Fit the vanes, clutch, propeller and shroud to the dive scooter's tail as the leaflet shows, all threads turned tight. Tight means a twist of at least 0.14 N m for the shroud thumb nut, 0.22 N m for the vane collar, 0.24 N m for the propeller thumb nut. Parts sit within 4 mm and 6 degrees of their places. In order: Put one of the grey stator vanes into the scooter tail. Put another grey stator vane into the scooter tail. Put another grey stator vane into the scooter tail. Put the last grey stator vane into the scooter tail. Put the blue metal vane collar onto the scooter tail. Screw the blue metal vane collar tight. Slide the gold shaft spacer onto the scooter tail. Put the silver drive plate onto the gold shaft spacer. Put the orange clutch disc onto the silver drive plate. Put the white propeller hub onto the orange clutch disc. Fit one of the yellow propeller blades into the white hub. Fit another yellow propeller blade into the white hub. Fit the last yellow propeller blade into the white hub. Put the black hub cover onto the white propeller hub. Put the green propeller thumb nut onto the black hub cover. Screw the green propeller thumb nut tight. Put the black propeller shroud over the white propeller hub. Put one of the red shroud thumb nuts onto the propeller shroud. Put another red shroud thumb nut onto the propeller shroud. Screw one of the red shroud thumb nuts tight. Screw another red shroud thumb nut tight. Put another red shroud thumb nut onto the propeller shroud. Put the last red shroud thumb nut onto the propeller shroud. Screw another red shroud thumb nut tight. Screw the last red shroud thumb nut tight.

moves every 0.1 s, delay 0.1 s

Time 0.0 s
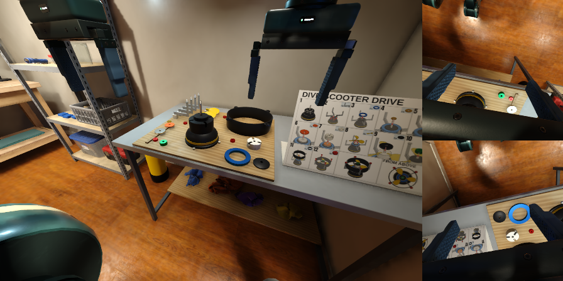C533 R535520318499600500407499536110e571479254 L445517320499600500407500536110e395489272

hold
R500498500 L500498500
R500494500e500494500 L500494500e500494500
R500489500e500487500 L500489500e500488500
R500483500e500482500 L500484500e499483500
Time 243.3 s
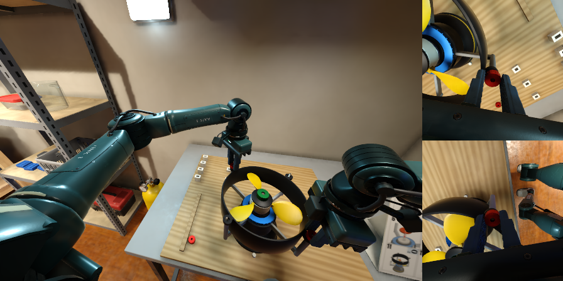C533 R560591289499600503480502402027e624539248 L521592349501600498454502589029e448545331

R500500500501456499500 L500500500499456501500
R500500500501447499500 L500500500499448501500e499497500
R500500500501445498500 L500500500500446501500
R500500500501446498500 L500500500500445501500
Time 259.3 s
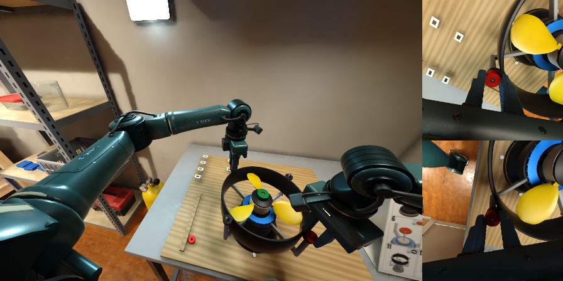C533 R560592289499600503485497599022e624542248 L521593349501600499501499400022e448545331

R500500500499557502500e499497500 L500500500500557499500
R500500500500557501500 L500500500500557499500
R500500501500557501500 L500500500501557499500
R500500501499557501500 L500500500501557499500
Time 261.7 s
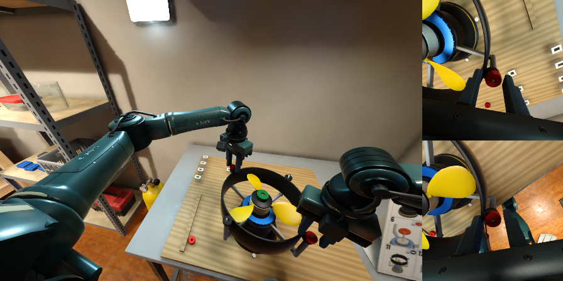C533 R560593289499600502580502440033e624541248 L521594349501600499439502579033e448545331

R500484499 L499485501500491501500
R500470500500500500510 L500472500501482501506
R500473499499500499500 L500473500501476501500
R500484499498500498500 L500483500501474501500
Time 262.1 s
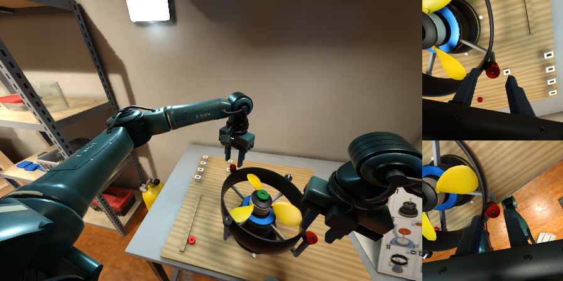C533 R559585289499600502580502440039e623538248 L521586349500600500425500567043e449542331

R500493500 L500492501501482501500
hold
hold
hold
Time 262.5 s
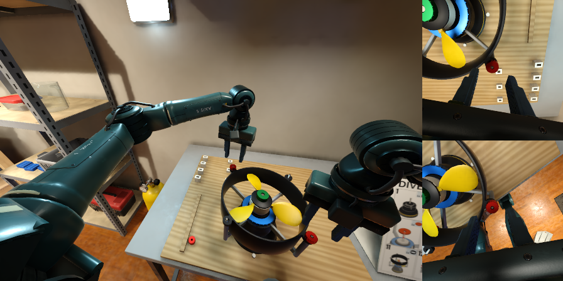C533 R559582289500600501580500440043e623536250 L521583349499600501413499549043e449540331

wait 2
B501499503
B502494512
B504488525
B507482538
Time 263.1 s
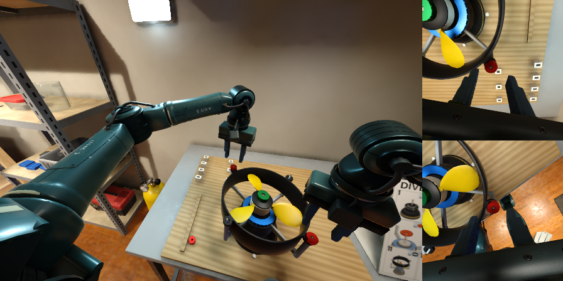C533 R560582289500600501580500440043e623536250 L521583349499600501413499550043e450540331

B509477549
B511472559
B513469566
B514468570
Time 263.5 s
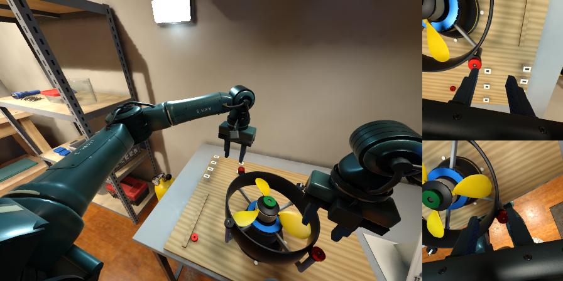C533 R559582289500600501580500440043e623536250 L521583349499600501413499550043e449540331

B514467572
B514467572
B514468569
B513470564
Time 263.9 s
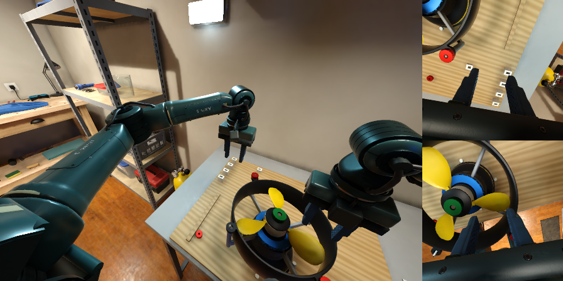C533 R559582289500600501580500440043e623536250 L521583349499600501413499550043e449540331

B511474555
B508479546
B506484535
B504490522
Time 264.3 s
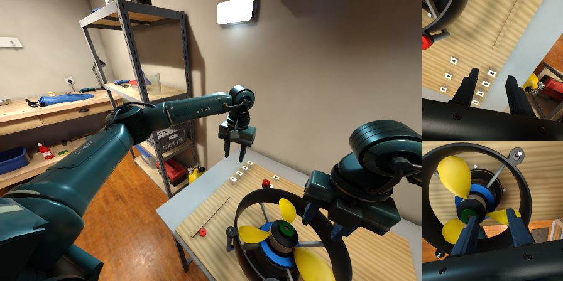C533 R559582289500600500580500440043e622536249 L521583349499600501413499550043e449540331

B502496509
hold
hold
hold
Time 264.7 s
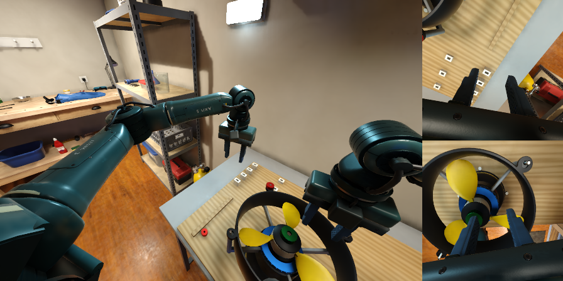C533 R559582289500600501580500440043e623536249 L521583349499600501413499550043e449540331

hold
R505486505500494500500 L493512491500491500500
R512475512500487500500 L485524482500481500500
R521490522500476500500 L479533477500475500500
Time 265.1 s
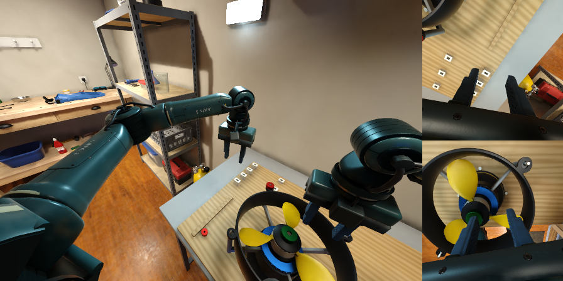C533 R560580290500600501582500443043e622535249 L520585347499600501411499545043e447541331

R529512530500467500500 L477538474500471500500
R534525533499463500500 L477540472500469500500
R534529534500462499500 L477539471500469500500
R533530534501462499500 L476539471500469500500
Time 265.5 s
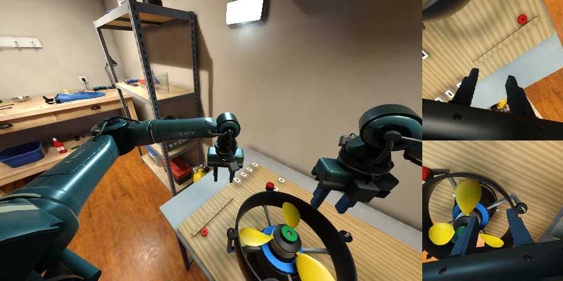C533 R572581302500600500599500485043e623538248 L510601336499600501400499504043e435549330

R533530534501462500500 L476539472500469500500
R534530534500462500500 L476539472499469500500
R534530535500462499500 L477539472499470499500
R533531535501462499500e491507514 L481539475500474500500
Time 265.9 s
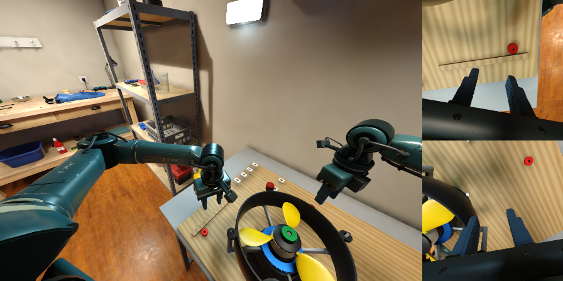C533 R587594316499600500591501542043e622545251 L500618323499600501409500458043e425558326

R533532534501462500500 L486538479500479500500
R532536532501464500500 L495531487500487500500
R529543530501467500500 L501521495
R522551523501474499500 L502511499
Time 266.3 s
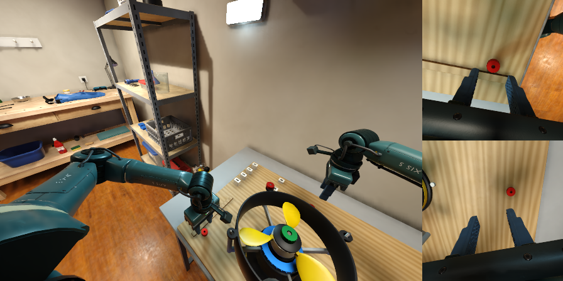C533 R602608331499600500554500584043e617549258 L494634314500600500427500432043e420567322

R515555516501482499500 L501504500500500500500
R508550509501491499500
R503539503
R500522501
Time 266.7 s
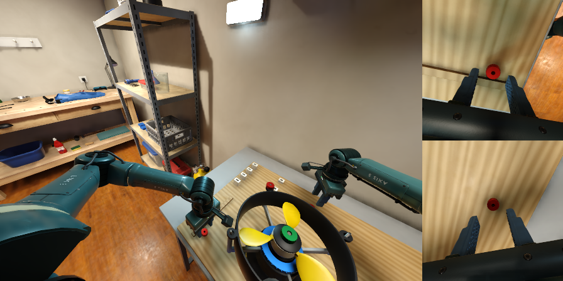C533 R609630338500600500528500596043e609559265 L494637314500600500427500431043e421568321

R499507500
hold
R500500500500500500500
hold
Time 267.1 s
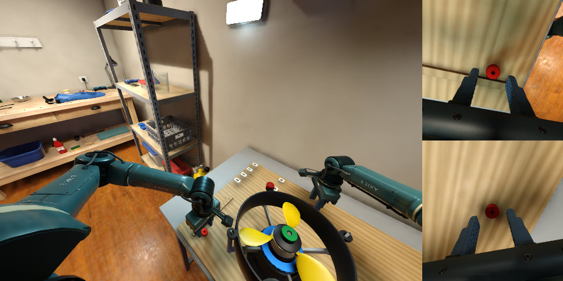C533 R609636339500600501529499596043e608562266 L494637314500600500427500431043e421568321

R500500500
R500501500500500500492 L500501500500500500492
R500506500 L500505500
R500512500500500500495 L500511499500500500491
